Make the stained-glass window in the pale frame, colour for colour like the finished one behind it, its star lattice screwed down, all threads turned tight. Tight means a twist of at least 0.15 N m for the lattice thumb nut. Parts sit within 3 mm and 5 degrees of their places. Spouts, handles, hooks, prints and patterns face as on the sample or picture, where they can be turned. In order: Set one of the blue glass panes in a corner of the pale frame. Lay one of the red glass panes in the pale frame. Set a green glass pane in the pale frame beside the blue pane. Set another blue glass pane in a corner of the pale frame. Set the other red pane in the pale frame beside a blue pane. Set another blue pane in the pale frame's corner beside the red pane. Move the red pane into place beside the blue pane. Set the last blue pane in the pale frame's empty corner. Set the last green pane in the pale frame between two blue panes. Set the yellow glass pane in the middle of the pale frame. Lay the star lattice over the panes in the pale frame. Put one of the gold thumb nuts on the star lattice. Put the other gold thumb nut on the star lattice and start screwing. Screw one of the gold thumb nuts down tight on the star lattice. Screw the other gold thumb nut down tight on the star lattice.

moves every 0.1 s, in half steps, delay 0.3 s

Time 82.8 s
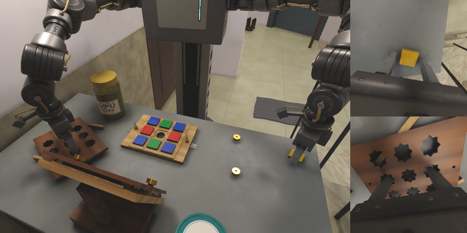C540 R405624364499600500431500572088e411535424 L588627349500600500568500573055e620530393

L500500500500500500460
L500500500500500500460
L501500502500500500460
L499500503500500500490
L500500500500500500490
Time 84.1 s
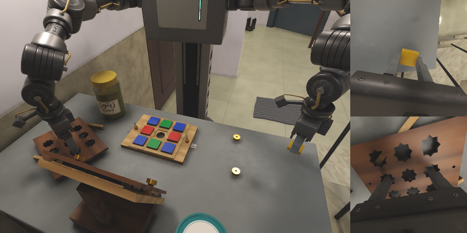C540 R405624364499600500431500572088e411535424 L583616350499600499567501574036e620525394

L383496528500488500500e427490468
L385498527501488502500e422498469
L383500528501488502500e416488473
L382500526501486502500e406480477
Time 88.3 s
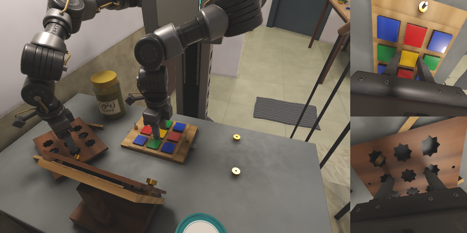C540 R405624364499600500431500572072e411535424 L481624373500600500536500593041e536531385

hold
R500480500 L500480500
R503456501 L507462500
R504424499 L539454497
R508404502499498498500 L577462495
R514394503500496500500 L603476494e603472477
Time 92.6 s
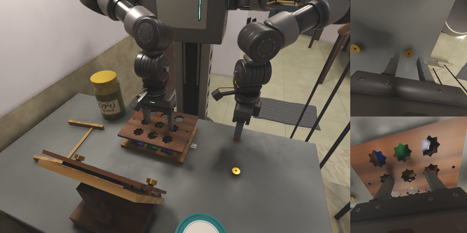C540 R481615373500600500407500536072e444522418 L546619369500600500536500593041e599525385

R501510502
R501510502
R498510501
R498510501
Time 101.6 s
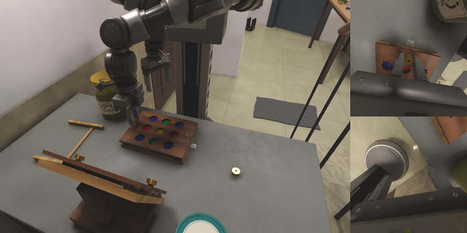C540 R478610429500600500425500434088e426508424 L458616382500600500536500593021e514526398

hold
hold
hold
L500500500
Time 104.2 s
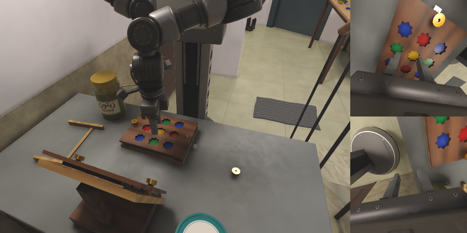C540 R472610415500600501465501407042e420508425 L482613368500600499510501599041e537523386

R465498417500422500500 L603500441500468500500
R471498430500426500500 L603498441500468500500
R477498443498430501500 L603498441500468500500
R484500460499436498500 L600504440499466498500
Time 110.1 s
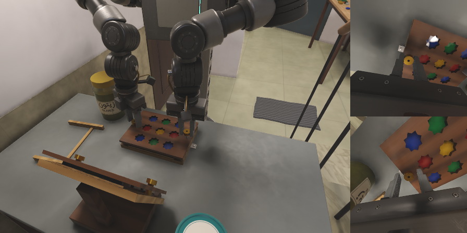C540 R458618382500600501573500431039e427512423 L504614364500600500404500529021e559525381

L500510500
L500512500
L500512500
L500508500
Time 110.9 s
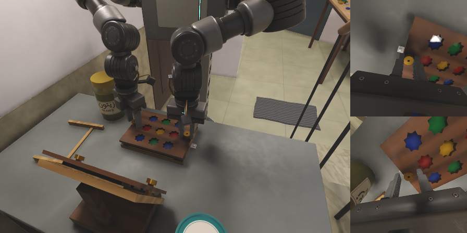C540 R458618382500600500573500431039e427512423 L504618364500600500404500529021e558527380

hold
hold
hold
hold
hold
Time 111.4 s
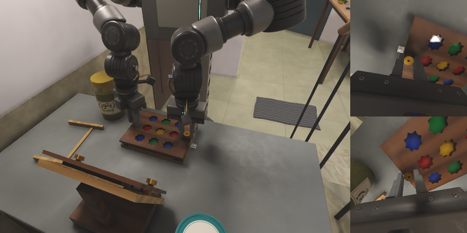C540 R459618382500600500573500431022e427512423 L504618364500600500404500529021e558527380

R498500501500522500500 L501504502500522500500
R500500500500562500500 L501504502500564500500e492484503
R498500501500594500500 L501504502500596500500
R498500501498606501500 L501504502500608500500
R498500501500608500500 L501504502500610500500e491480504
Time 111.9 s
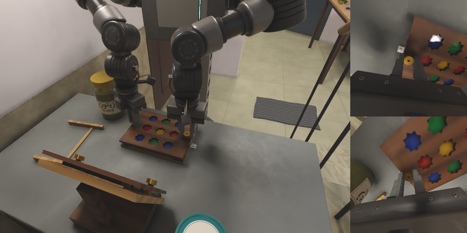C540 R459618382500600500570500428022e426512423 L504618364500600500406500533021e558527380

R499500503500608500500 L501504502500610500500
R499500503500606500500 L501504502500610500500
R499500503500606500500 L501504502500612500500e487476506
R499500503501606502500 L501504502500612500500
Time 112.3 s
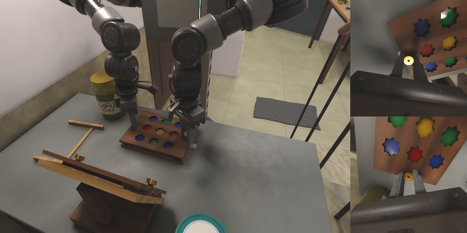C540 R459618382500600500507500400022e422517422 L504618364500600500449500586021e557523381

R499500503501608502500 L501504502500612500500e491486504
R499500503501608502500 L501504502500612500500
R499500503501608502500 L501504502500610500500e497504499
R499500503501608502500e500502500 L501504502500610500500
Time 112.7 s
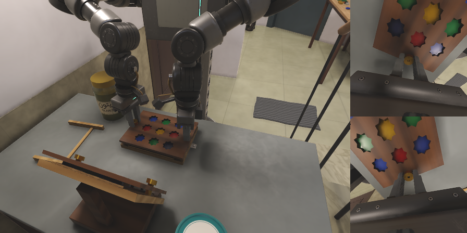C540 R459618382500600500438500422022e420522422 L504618364500600500523500597021e555518382

R499500503501608502500 L501504502500610500500e503508498
R499500503501606502500e504496499 L501504502500610500500
R499500503501606502500e502500499 L501504502500610500500e503508498
R499500503501608502500e504494499 L501504502500612500500
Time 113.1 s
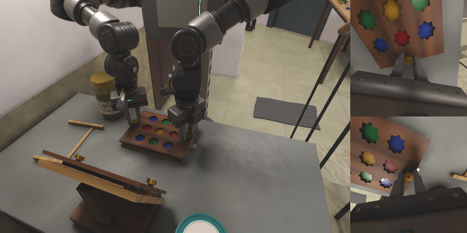C540 R458618382500600500401500486022e418526422 L504618364500600500584500554021e554516383

R499500503501610502500 L501504502500612500500e502504499
R499500503500606500500e504496499 L501504502500610500500
R499500503502606499500 L501504502500610500500e503508498
R499500503503606501500e504496499 L501504502500610500500e501510497
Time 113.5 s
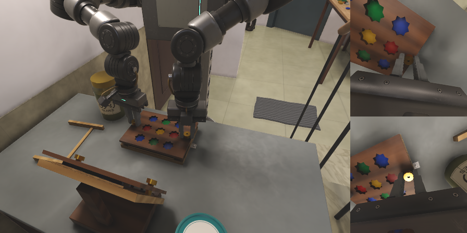C540 R458618382500600500418500558022e418526422 L504618364500600500598500480021e554516383

R499500503500608500500e502502499 L501504502500612500500e503508498
R499502503500608500500e503496501 L501504502500612500500e497502499
R501502502502610499500 L501504502500612500500e500500500
R501502502502608499500e502498499 L501504502500612500500e500502500
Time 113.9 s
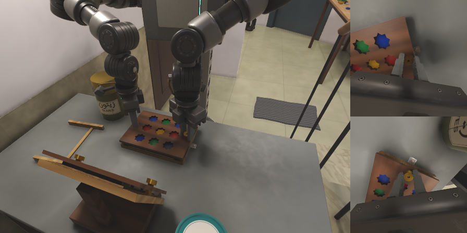C540 R458618382500600500479500598022e418526422 L504618364500600500558500418021e554517383

R501502502500606500500 L501504502500610500500e502504499
R501502502500608500500e498496501 L501504502500610500500
R501502502502608499500 L501506502500610500500e497502499
R501502502500608500500e500500500 L501506502500612500500
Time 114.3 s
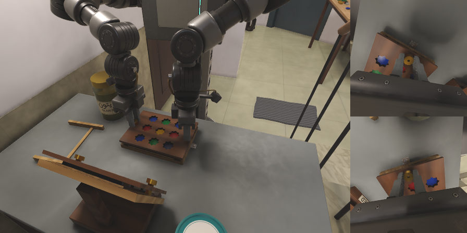C540 R458618382500600500552500585022e418526422 L504618364500600500485500401021e554516383

R501502502500608500500e496506501 L501506502500612500500
R501502502500584500500 L501506502500588500500
R499502503500546500500 L501506502500548500500
hold
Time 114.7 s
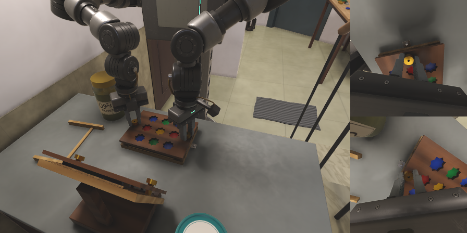C540 R458618382500600500596500526022e418526422 L504618364500600500420500440021e553516383

hold
hold
R500500500500500500500 L500500500
hold
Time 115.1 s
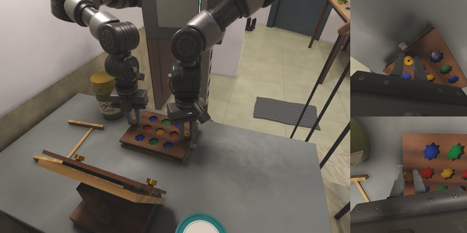C540 R458618382500600500599500488022e418528422 L504618364500600500403500475021e552513384

hold
hold
R500500500500500500512 L500500500500500500512
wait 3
R500500500500482500500 L500500500500484500500
R501500502500440500500 L501502502500442500500
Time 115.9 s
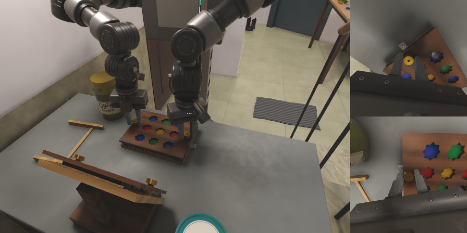C540 R458618382500600500599500487034e418528422 L504618364500600500403500475033e552513384

R501500502500404500500 L501504502500404500500
R501500502500388500500e510474500 L501504502500386500500
R500500500500384500500 L500502500500384500500
R500500500500384500500e511468502 L500500500500384500500
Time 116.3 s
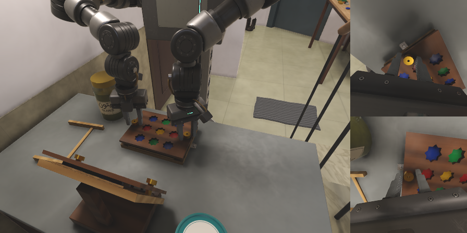C540 R458618382500600500600500505034e418527422 L504619365500600500408500460033e552514383

R500500500500384500500 L500500500500384500500
R498500501500384500500 L500500500500384500500
R500498500500384500500e520472501 L500500500500384500500
R500498500500384500500 L498500501500384500500
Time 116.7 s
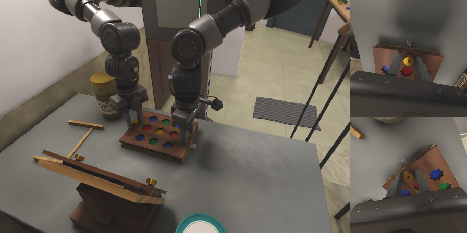C540 R459619382500600500566500575034e420522422 L504619365500600500466500406033e555520382

R500498500500384500500e508484502 L500500500500382500500
R498500501500386500500e502498499 L501500502500384500500e503504501
R500502500500384500500e500500500 L500500500500384500500
R500500500500386500500e502502499 L498498501500386500500e494494502
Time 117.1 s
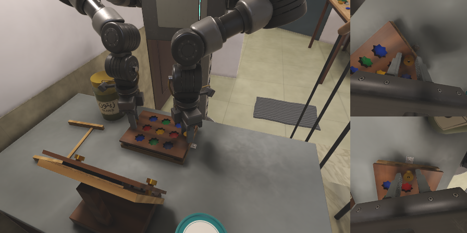C540 R459619382500600500491500600034e424516422 L504619365500600500545500411033e558526381

R500498500500384500500 L500498500500384500500
R500500500500384500500e502500499 L500498500500382500500e497494502
R501500502500384500500e500502500 L500500500500382500500
R500500500500384500500e500502500 L500500500500384500500e496492501
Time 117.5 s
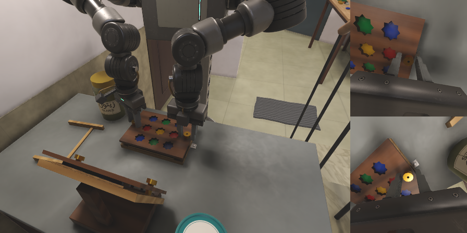C540 R458619382500600500422500563034e424515422 L504619365500600500595500470033e558527380

R500500500500382500500e500500500 L498500501500382500500
R500500500500384500500e497504499 L500498500500384500500e497498499
R501500502500384500500e498502501 L501500502500382500500e501502497
R500500500500384500500e498502501 L500500500500384500500e499496498
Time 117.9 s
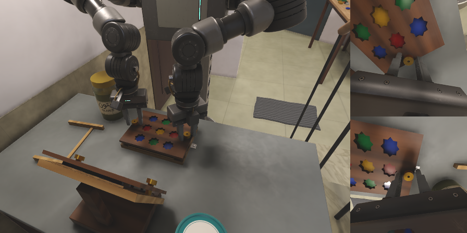C540 R458619382500600500401500487034e424515423 L504619365500600500587500550033e558527380

R500500500500384500500e500498500 L498500501500384500500e498500501
R500500500500384500500e500500500 L500498500500384500500e498496501
R500498500500384500500e500500500 L500500500500384500500e500500500
R500500500500386500500 L500500500501384502500e500500500
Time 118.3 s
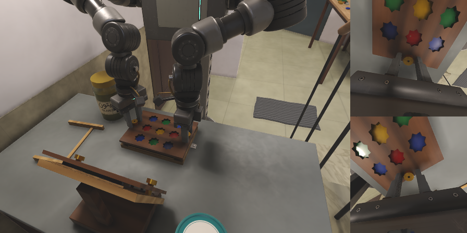C540 R458619382500600500433500426034e424515422 L504619365500600500533501594033e558527380

R500500500500384500500e510486500 L500500500501382502500e500500500
R500500500500384500500 L501498502500384500500
R500498500500402500500 L501500502500402500500
R500498500500442500500 L500500500500442500500
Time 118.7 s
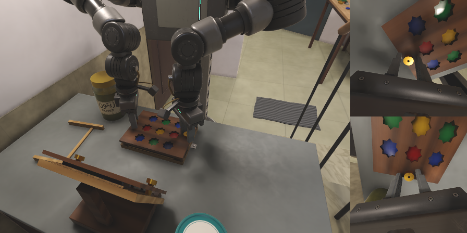C540 R458619382500600500518500402034e424515423 L504619365500600500445500584033e558526380

hold
hold
L498500501500500500500
hold
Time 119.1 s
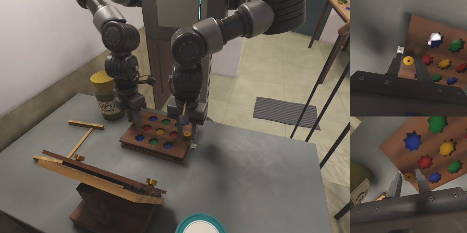C540 R458618382500600500574500433034e427511423 L504619365500600500406500534033e559529380

R500500500500500500467 L500500500500500500466
hold
hold
hold
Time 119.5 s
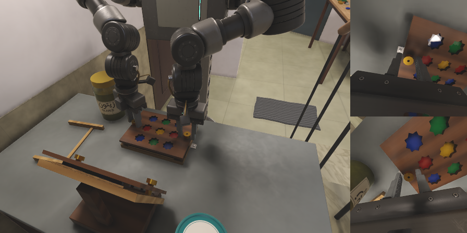C540 R459618382500600500575500433034e427511423 L504619365500600500405500532033e559529380

hold
hold
R498500501500504500500 L501498502500504500500
R498500501500536500500 L501498502500536500500
R498500501500578500500 L501500502500580500500e495476503
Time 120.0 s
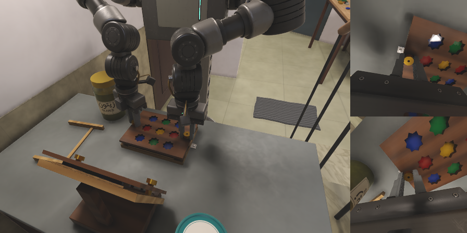C540 R459619382500600500575500433022e427511423 L504619365500600500405500532021e559529380

R498500501500606500500 L501500502500608500500
R498500501500616500500 L501500502500616500500
R498500501500618500500 L501500502500616500500
R499500503500614500500 L501500502500614500500e489474505
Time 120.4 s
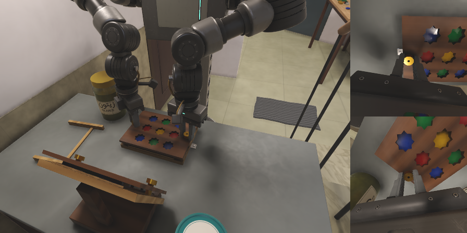C540 R459619382500600500548500412022e425513423 L504619365500600500422500563021e558527380

R499500503500616500500 L501500502500616500500
R499500503500614500500 L501500502500616500500
R499500503500616500500 L501500502500618500500
R499500503500614500500 L501500502500614500500
